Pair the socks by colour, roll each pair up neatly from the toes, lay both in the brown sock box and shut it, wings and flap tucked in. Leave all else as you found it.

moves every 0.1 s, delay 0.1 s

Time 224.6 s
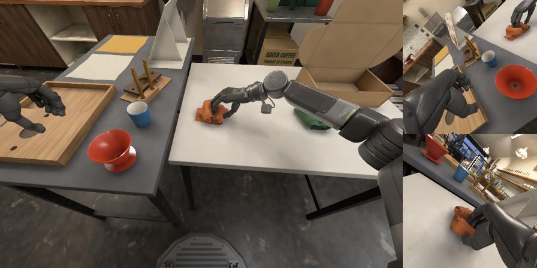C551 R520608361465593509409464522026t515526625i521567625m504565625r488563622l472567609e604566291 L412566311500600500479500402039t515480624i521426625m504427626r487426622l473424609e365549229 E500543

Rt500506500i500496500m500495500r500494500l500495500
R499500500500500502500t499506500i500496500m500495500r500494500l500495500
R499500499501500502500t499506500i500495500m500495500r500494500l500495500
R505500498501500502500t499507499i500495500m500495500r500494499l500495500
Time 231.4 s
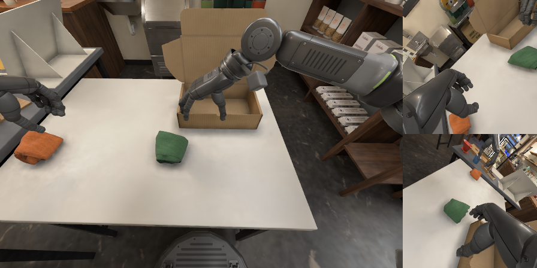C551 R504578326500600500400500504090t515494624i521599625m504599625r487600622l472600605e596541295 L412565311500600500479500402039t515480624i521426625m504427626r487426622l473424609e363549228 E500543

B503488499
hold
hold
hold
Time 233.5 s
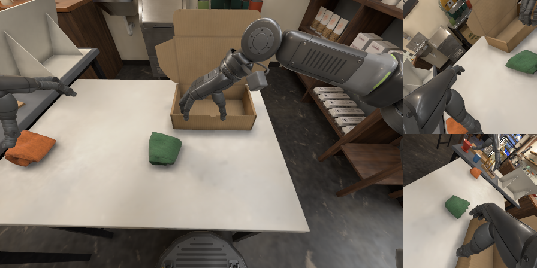C551 R504578326500600500400500504090t515494624i521599625m504599625r487600622l472600605e598541296 L412566311500600500479500402096t515536606i521370607m504370608r487369604l470378587e365549229 E500543

Rt498481492i500521489m500513494r500511496l500506496
Rt500475486i500521487m500523488r500522489l500512492
Rt503478485i500519487m500523487r500524486l498520485
Rt505487489i500512491m500515491r501516490l498520483
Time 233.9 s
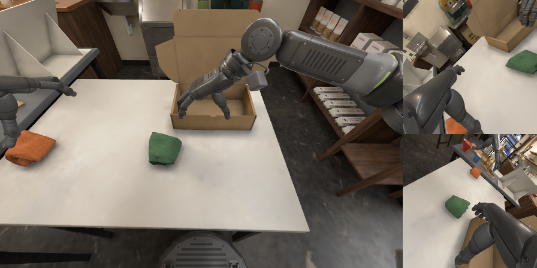C551 R504578326500600500400500504096t514473615i521620614m504617617r487616615l472606601e598541296 L412566311500600500479500402096t515536606i521370607m504370608r487369604l470376585e365549229 E500543

Rm500509493r500510493
Rt502498498r500506496
Ri500501499l499504495
R500499499t498504504i500498502m500499502r500498502l501498503 Lt500499502i500503503m500502502r500502502l501502503
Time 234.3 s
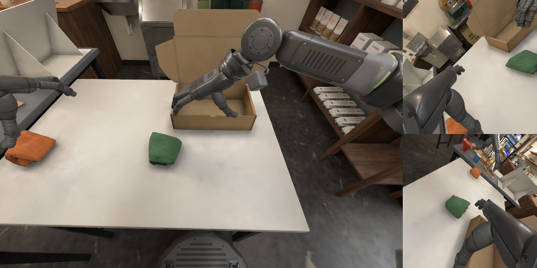C551 R504578326500600500400500504096t519463608i521629607m504630608r487630605l471621588e598541296 L412566311500600500479500402096t515536606i521370607m504370608r487369604l470376585e365549229 E500543

R484503494500498500500t496512509i500492507m500492507r500491507l501492508 L493502501501492499500t500493506i500509507m500508506r500507507l502507507
R464508488500496500500t497513509i500488510m500488510r500487510l501489510 L482505502501483498500t500488510i500514511m500512510r500512510l502510510
R450511483500495500500t498512507i500487510m500487510r500488509l501489509 L474508503501477497500i500510507m500512509r500512509
R447510483500496500500i500486509m500488508r500488508l500495504e458498516 L473508503501476497500t500492506i500506505m500505504r500506504l500503503
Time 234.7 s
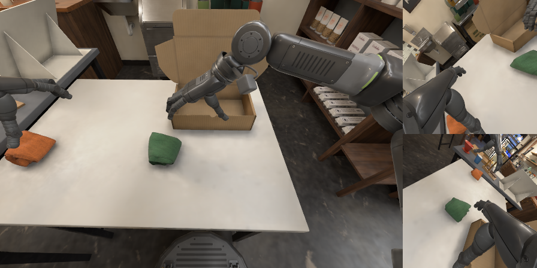C551 R492581323500600500400500500096t515476617i521619617m504619618r488619614l472611597e589542300 L406568312503600501499501400096t515526615i521382617m504380617r487380613l472385594e365548225 E500543

R448510483501495500500i500493504m500495503r500495503l500496503e456497514 L474508503502475497500i500502501r500504503l500502502
R450510483501495501500t500502501i500494503m500494503r500495503e457498511 L475507503502475497500t500499500i500507503m500502500
R466507488500497501500t500503501m500496502r500497502e469502507 L475508503502476497500t500505496i500502501m500503502
R486502494t500504502i500499501m500499500 L474507504501476497500t500501499
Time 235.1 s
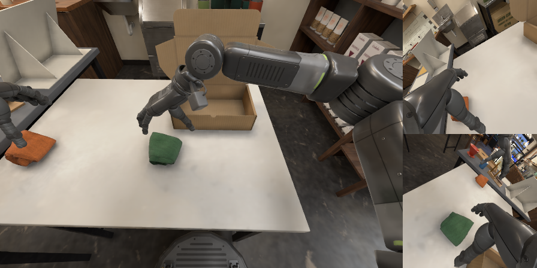C551 R474585317500600500400500494096t515480619i521610622m504612622r488612619l472608600e573541305 L397571314506600505529503404096t515522617i521387619m504383618r487383616l472387596e365547221 E500543

Rt500506502i500493503m500497501 L475508504501476498500t500495502i499500500m500499500
R502499499t500502501i500499500m500499501 L476507504501476498500t500486506i500507502m500503500
Rt500506502i500496501m500498501 L475508503502475497500t500499500i500499499m500501500
Rt500498500i500503499m500501501 L474508503502475497500t500503499m500500501
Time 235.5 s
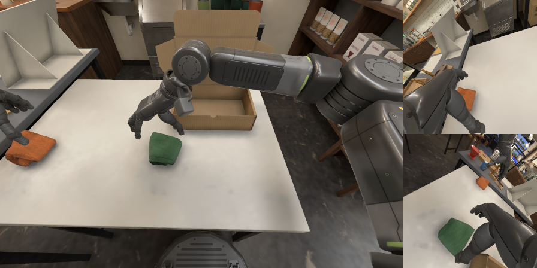C551 R472586316500600500400500494096t515485621i521606623m504609623r488610620l472607600e572542305 L386575316508599509560502420096t515516620i521390620m504385619r487384616l472387596e365547222 E500543

Rt500502501i501500500m500499500 L474508503501476497500
Rt500498499i500503499m500501500 L474507503501476497500t502502499
Rm500499500 L475507503501476498500t500501500
Rm500501500 L475507503502476498500
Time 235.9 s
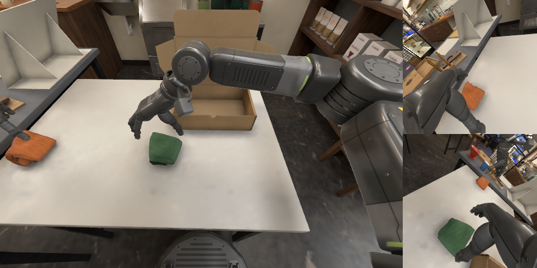C551 R472586316500600500400500494096t515486622i521608623m504609624r488610620l472607600e572542305 L375579318509599513584500446096t516521618i521385618m504384620r487384616l472387596e365548225 E500543

Rt500499500 L475508504502476497500t499500500
L474508503502476497500
L475508503501476497500
L475507503501476498500
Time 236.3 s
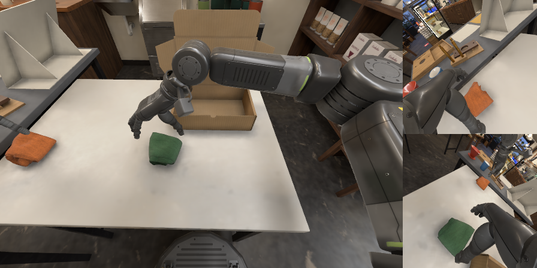C551 R472586316500600500400500494096t515485621i521609622m504610624r488610620l472607600e572542305 L363583320508598519598496481096t515521618i521385618m504384620r487384616l472387596e365551230 E500543

L484505502501483499500
L494501501
hold
L501498499500500500500
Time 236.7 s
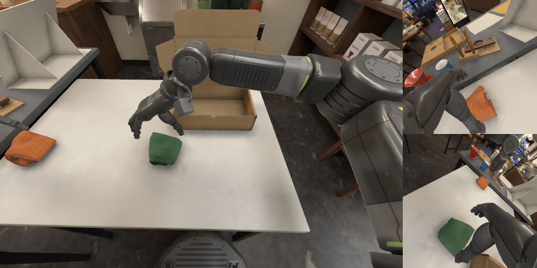C551 R472586316500600500400500494096t515485621i521609622m504610624r488610620l472607600e573542305 L358585320506598521600495496096t515521618i521385618m504384620r487384616l472387596e366553233 E500543

hold
hold
R501516499 L504515496500499500500t500496503i500503503m500505503r500505503l500504503
R501532498t500502502i500497502m500497502r500497501l500497502 L506531493500497500500i500507504m500506503
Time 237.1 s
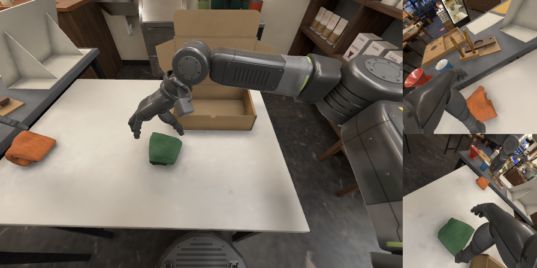C551 R472587316500600500400500494096t515485621i521609622m504610624r488610620l472607600e573543305 L358586320506598521600495497096t515521618i521385619m504385621r487385617l472388597e366553233 E500543

R501539498i500498501m500499500r500496501 L506538492500496500500i500506503m500506503r500506503
R501533499t500511503i500494502m500496501l500497502 L504532494500497500500t500494503i500507504m500506503r500505503l500505504
R501527499t500505502i500498501e499512501 L503526496t500496501i500502501m500501500r500504502
R501522499t500501501e499508500 L502521498t500488503i500506502m500503500
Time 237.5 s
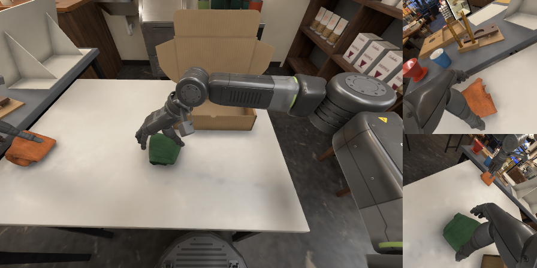C551 R472602316500600500400500494096t515492624i521605624m504606625r488606621l472604602e573550305 L360601318505598521600495501096t515514622i521393623m504392625r487392621l472395602e365553231 E500543

R501519499 L501519499t500498501i500501500m500501500
R501517499t500497499 L501517499t500492502i500503501m500503501
R501511499 L501511499t500486503i500505502m500504502
Lt500480503i500509502m500506501r500505500l500501501
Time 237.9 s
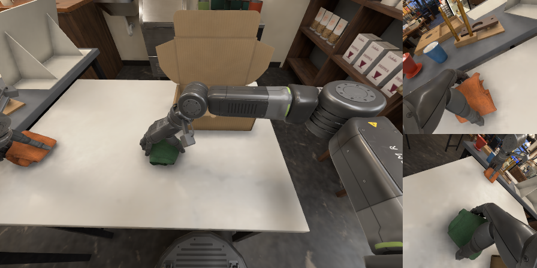C551 R472609316500600500400500494096t515489623i521605624m504606625r488606621l472604602e573554305 L360608318505598521600495501090t515502625i521398625m504396625r487393621l472397603e366553231 E500543

L501498499t500507498i500498500m500499500r500501500l500498499
Rt500507501i500498501m500497500r500496500 Lt500508498i500502500m500502500r500501500l500502501
Rt500512501i500492501m500491500r500490500l500496502 Lt500504498i500507500m500506500r500505500l500507503
R502499499t500515501i500489501m500487500r500487500l501493504 Lt500490500i500513500m500512500r500511500
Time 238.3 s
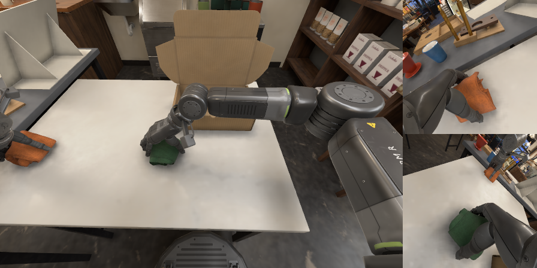C551 R472609316500600500400500494092t515495624i521602625m504602625r488602621l472603603e573554305 L360608318505598521600495501089t515505625i521402626m504399625r488396621l472400604e366553231 E500543

Rt500513500i500488500m500487500r500487500 Lt500489500i500511500m500512500r500513500l500504502
Rt500512500i500489500m500487500r500487500 Lt500491500i500511500m500512500r500513500
Rt500513500i500489500m500488500r500487500l500495502 Lt500491500i500512500m500512500r500513500l500504502
Rt500509500i500488500m500488500r500489500l500492503 Lt500489500m500512500r500512500l501510503
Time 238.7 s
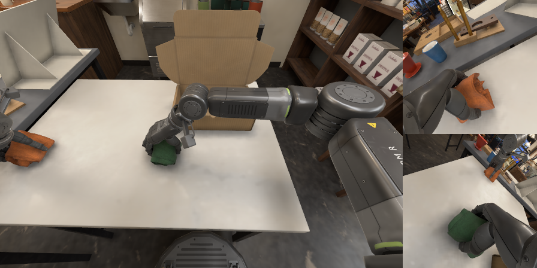C551 R472609316500600500400500494057t515513624i521585626m504584625r488583621l473595607e573554305 L360608318505598521600495501058t515491625i521419626m504416625r488415621l472406607e366553231 E500543

Ri500499500m500500501r500497500l500489503 Lt500493500i500502500m500501500r500507500l501513503
Rt501513499i500496500m500499500r500499500l500489502 Lt501484498i500507499m500503499r500506500l500513501
Rt501522496i500492499m500497499r500499500l500491500 Lt502477495i500512498m500505498r500505500l500510500
Rt501523495i500489499m500494499 Lt502478495i500513498m500508499r500506500l500507500
